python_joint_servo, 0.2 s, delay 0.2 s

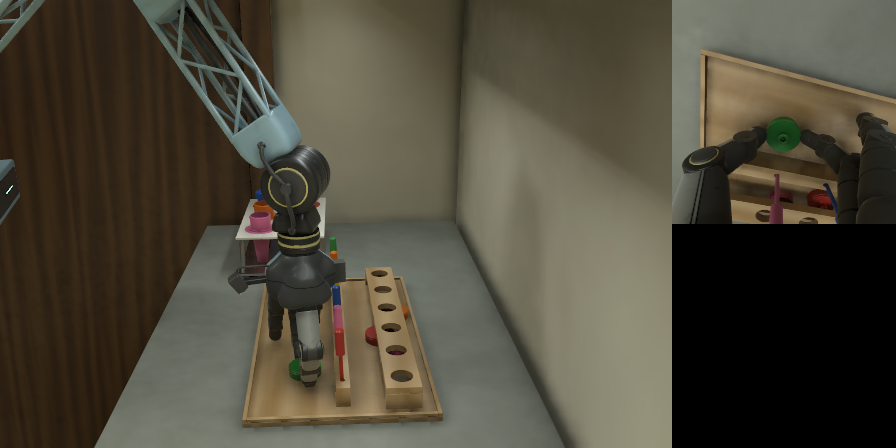R joints 31 45 3 102 -5 33 -114, 653 -322 33, 0 -1 -100, 0 100 -1, 43, tips 0 -35 176, 30 102 174, 0 31 178, -30 104 172. Torso joints 568. Camera 508 -1234 570, 20 92 -33, 98 -22 -2
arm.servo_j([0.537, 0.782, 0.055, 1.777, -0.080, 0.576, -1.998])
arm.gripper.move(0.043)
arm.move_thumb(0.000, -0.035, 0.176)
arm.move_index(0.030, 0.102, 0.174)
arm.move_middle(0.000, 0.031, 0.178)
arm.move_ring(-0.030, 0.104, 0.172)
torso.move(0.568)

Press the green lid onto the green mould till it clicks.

arm.servo_j([0.513, 0.672, 0.042, 1.785, -0.051, 0.677, -1.982])
arm.gripper.move(0.029)
arm.move_thumb(0.000, -0.030, 0.174)
arm.move_index(0.030, 0.099, 0.175)
arm.move_middle(0.000, 0.022, 0.176)
arm.move_ring(-0.030, 0.097, 0.175)
torso.move(0.567)
